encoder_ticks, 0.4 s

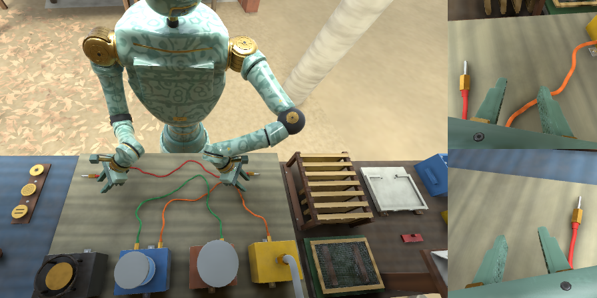R joints 17 5 -21 116 21 -148 -53, 444 -284 877, 30 -63 -72, -90 -43 0, 40. L joints 89 34 -113 112 100 -137 22, 457 269 881, 30 65 -70, 91 -42 1, 40. Torso joints 321. Base. Camera 764 70 1690, -50 13 -86, 7 99 11
2244,2108,1807,3366,2290,361,1439,40,3056,2431,764,3322,3186,490,2297,40,321,0,0,2048

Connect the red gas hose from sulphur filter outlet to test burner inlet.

2182,2002,1947,3389,2125,375,1420,40,3100,2445,695,3330,3342,495,2498,40,320,0,0,2048
